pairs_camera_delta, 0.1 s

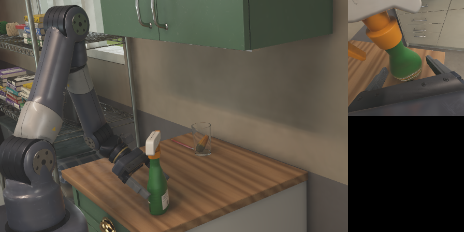R -53 198 1390, 75 63 -18, -44 29 -85, 106. Camera 649, -8 -96 -28

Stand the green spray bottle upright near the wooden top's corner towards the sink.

position x=-27 y=-24 z=+4 rotation rx=+0.0 ry=+0.0 rz=-0.1
